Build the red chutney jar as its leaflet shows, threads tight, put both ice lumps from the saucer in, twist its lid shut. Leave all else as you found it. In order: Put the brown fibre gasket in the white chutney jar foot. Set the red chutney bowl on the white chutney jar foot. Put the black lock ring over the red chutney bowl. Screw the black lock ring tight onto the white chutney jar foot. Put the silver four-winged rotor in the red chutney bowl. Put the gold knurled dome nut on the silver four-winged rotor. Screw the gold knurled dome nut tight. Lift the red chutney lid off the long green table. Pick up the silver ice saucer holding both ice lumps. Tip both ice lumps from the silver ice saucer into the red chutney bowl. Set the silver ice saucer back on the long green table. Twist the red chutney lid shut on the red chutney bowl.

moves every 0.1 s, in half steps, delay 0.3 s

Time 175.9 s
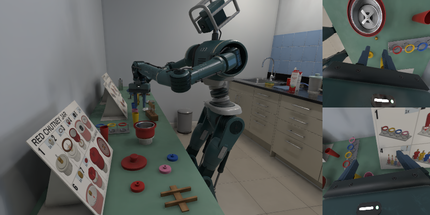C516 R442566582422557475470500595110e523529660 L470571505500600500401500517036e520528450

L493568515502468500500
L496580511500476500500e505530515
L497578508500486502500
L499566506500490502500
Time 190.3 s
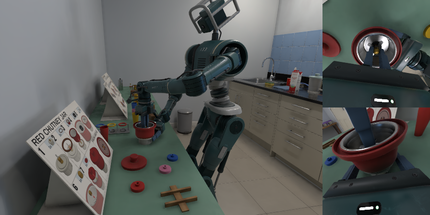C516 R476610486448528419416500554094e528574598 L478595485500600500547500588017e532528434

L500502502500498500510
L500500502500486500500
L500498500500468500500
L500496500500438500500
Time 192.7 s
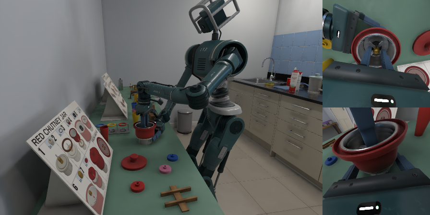C516 R476610486448528419416500554094e528574598 L478594485500600500478500402027e537542438

L500500500502392502500e507518509
L500500500502392500500
L500500498502394500500
L500500500500392500500
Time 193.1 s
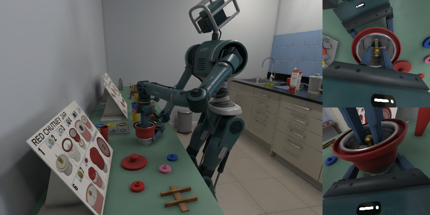C516 R476610486448528419416500554094e528574598 L478594485500600500564500423027e538548441

L500500502500392500500
L498500500500390500500e507522517
L500500500500394500500
L500500500500428500500
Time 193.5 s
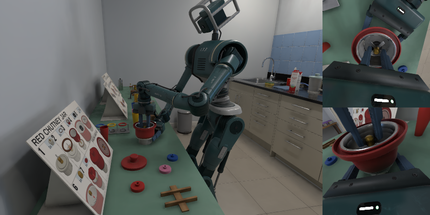C516 R476610486448528419416500554094e528574598 L478594485500600500598500482027e539552444

hold
hold
L500500498500500502500
hold
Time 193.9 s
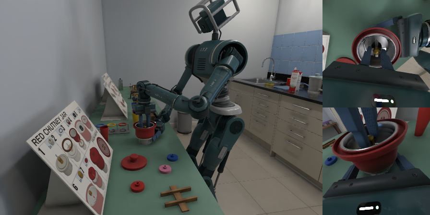C516 R476610486448528419416500554094e528574598 L478594485500600500587500550027e541556448

L500500500500500500500
L500500502500502500480
L500500502500514500500
L500500500500532500500
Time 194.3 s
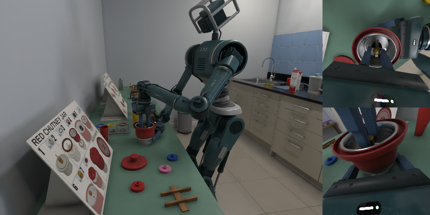C516 R476610486448528419416500554094e528574598 L478594485499600500585501552027e541557448

L498500498500560500500
L498500498498588500500
L498500498498602500500
L498500498498604500500e490470478
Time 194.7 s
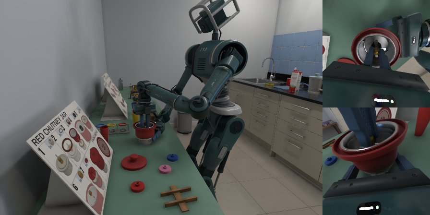C516 R476610486448528419416500554094e528574598 L478594485500600500591500542017e541556447

L498500500498606500500
L498500500500606500500
L498500500500606500500
L498500500500606500500
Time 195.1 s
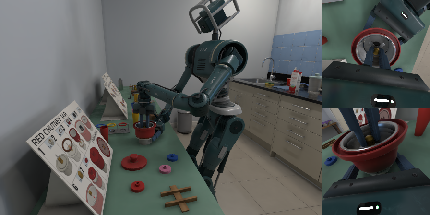C516 R476610485448528419416500554094e528574598 L478594485500600500597500474017e539551443

L498500500498606500500
L498500500498606500500
L498500500500608500500
L498500502500606500500
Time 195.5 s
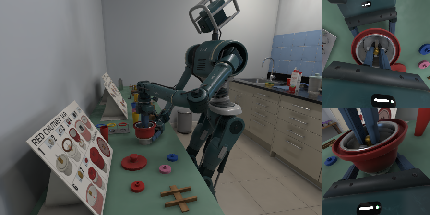C516 R476610485448528419416500554094e528574598 L478594485500600500550500413017e538546440

L498500502500606502500e492476490
L498500502500606502500
L500500502500606500500
L500500502500606500500
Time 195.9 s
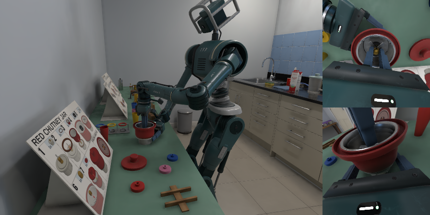C516 R476610486448528419416500554094e528574598 L478594485500600500474500403017e536542438

L500500502500606500500
L500500502500606500500
L500500502500606500500
L500502502500606500500
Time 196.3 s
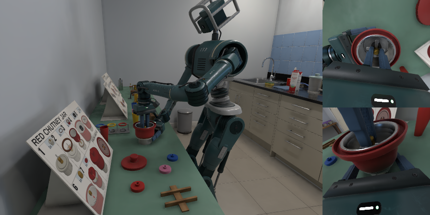C516 R476610486448528419416500554094e528574598 L478594485500600500413500450017e535538436

L500502502500606500500
L502502502500606500500e492480497
L502502502500606500500
L502502502500606500500
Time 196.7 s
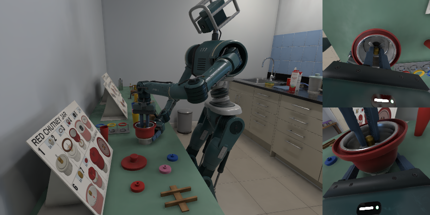C516 R476610486448528419416500554094e528574598 L478594485500600500406500535017e534534435

L502502502498606500500
L502502500498604500500
L502502500500606498500
L502502500500602498500
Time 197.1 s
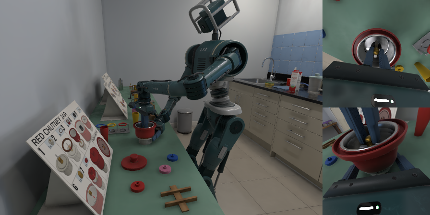C516 R476610486448528419416500554094e528574598 L477594485499600500450500587017e533531435

L502502500500570500500
L502502500500530500500
hold
hold
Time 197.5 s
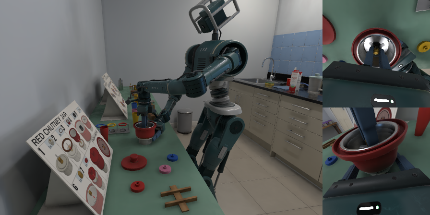C516 R477610486449528419416500554094e528574598 L478594485500600500525500597017e532529435

L500502500500482500510
L500502500500460500500
L500500500500432500500
L500498500500408500500e502504500
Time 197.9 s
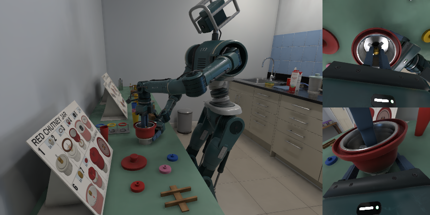C516 R477610486449528419416500554094e528574598 L478594485499600500538500593017e532529434

L498498500500398500500
L498500500500396500500
L500502498500394500500
L500500500500394500500
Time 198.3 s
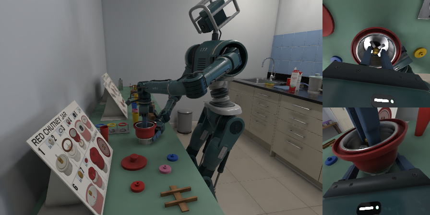C516 R477610486449528419416500554094e528574598 L478595485500600500491500600027e533530435

L500500500500394500500
L500500500500396500500e504510501
L500500500500396500500
L500498500500394500500
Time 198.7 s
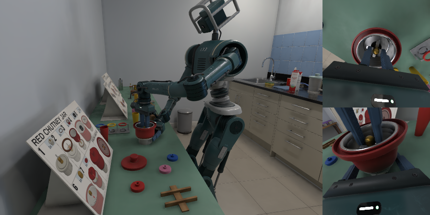C516 R476610486448528419416500554094e528574598 L478595485500600500417500556027e534534436

L500500500500394502500
L500500500500396502500
L500500500502394500500
L500500502502396500500e503512505
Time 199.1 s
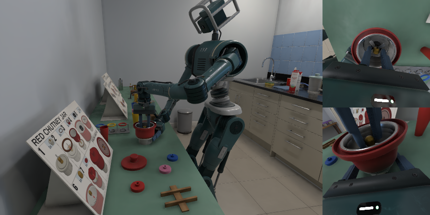C516 R476610486448528419416500554094e528574598 L478594485500600500400500491027e534536436

L498500500500394500500
L498500500500396500500
L500500500502394500500
L500500500502394500500
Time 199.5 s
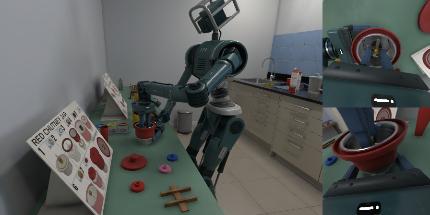C516 R476610486448528419416500554094e528574598 L478595485500600500435500424027e536540437

L500500500500396500500
L500502500500394500500e505514509
L500500500500394500500
L500500500500394500500
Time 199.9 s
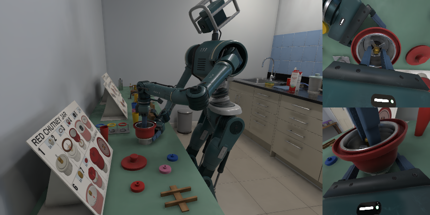C516 R476610486448528419416500554094e528574598 L478594485500600500508500400027e537544439

L500500500502396500500
L500500500500396502500
L500500500500396502500
L500500500502394500500e505520515
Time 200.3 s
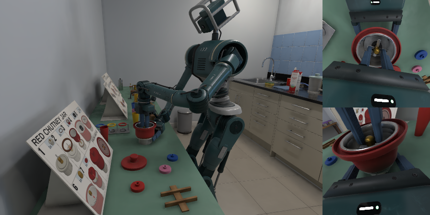C516 R476610486448528419416500554094e528574598 L478595485500600500582500443027e539549442

L500500500502394500500
L500500500500402500500
L500500500500440500500
L500500500500478500500
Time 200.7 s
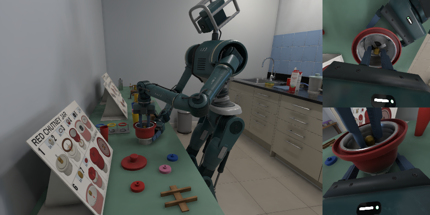C516 R476610486448528419416500554094e528574598 L478595485500600500600500508027e540553445

hold
hold
L500500500500518500481
L500500500500538500500
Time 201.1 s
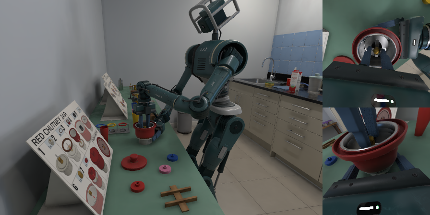C516 R476610486448528419416500554094e528574598 L478595485500600500585500553027e541556447

L500500500500566500500
L498500500498592500500e492474478
L498500500498604500500
L498500500500604500500
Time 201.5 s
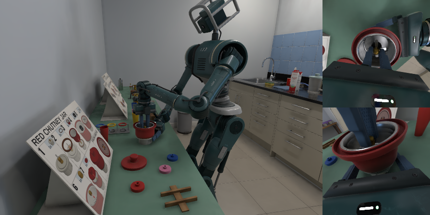C516 R476610486448528419416500554094e528574598 L478595485500600500591500541018e541556447

L500500500500606500500
L500500500500606500500
L498500500500604500500
L498500500498606500500
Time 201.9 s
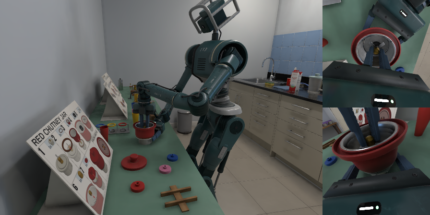C516 R476610486448528419416500554094e528574598 L478595485500600500595500470017e539550443

L498500500498606500500
L500500500500604500500e492474488
L500500500500604500500
L500500502498606500500
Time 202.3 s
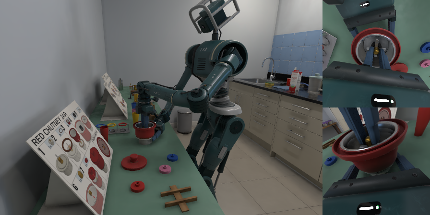C516 R476610486448528419416500554094e528574598 L478595485500600500537500407017e537545439

L500502502498606500500
L500502502500606500500
L500502502500606500500
L500502502500606500500
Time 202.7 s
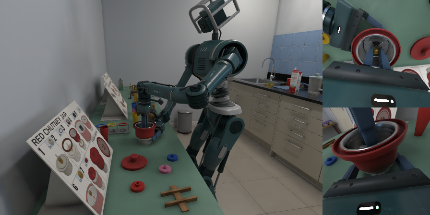C516 R476610486448528419416500554094e529574598 L478595485500600499461500408017e536540438

L500502502500606500500
L500502502500606500500
L500502502500606500500
L500502502500606500500e493480495
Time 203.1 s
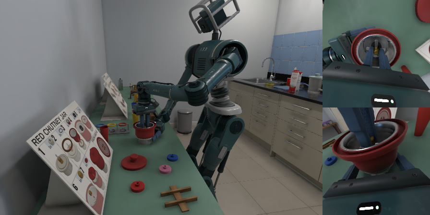C516 R476610486448528419416500554094e529574598 L478595485500600500412500453017e535538437

L502502502500606500500
L502502502500606500500
L502502502500606500500
L502502500498604500500
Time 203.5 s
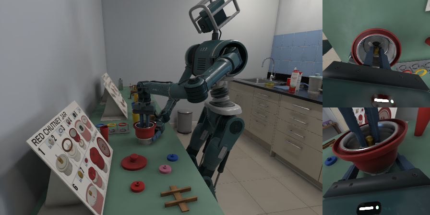C516 R476610486448528419416500554094e528574598 L478595485500600500408500539017e534533435

L502502500498604500500
L500502500500606498500
L500502500500606498500
L500502500500598500500
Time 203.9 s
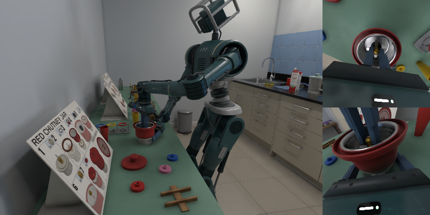C516 R476610486448528419416500554094e528574598 L478595485499600499462500593017e533531435

L500502500500562500500
hold
hold
hold
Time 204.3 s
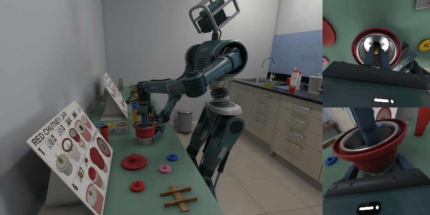C516 R476610486448528419416500554094e528574598 L478595485500600500528500596017e532529435

L500502500500484500510
L500502500500462500500e500500500
L500500500500432500500
L500498500500408500500
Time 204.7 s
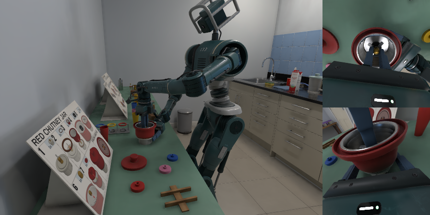C516 R476610486448528419416500554094e528574598 L478595485500600500537500593017e532529435

L500500500500396500500
L498500500500396500500
L500500500500394500500
L500500500500394502500e502508502
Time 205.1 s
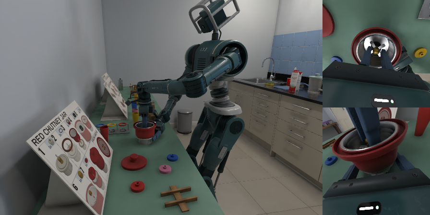C516 R476610486448528419416500554094e528574598 L478595485500600500492500600027e533530435

L500500500500396500500
L498498500500396500500
L500500500500394500500
L500502500500394500500
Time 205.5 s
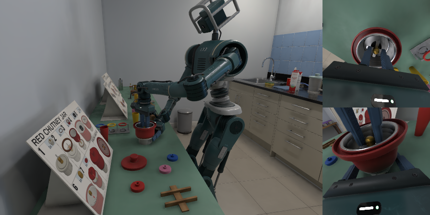C516 R476610486448528419416500554094e528574598 L478595485500600500424500565027e534533435

L500500500500394500500
L500500500502396500500e504512503
L500500500500396500500
L500500500500394500500
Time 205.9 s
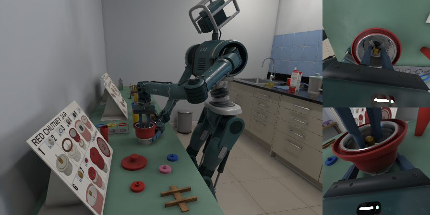C516 R476610486448528419416500554094e528574598 L478595485500600500402500482027e535537436

L500500500500394500500
L500500500500396500500
L500500500502396502500e505514505
L500500500500394502500
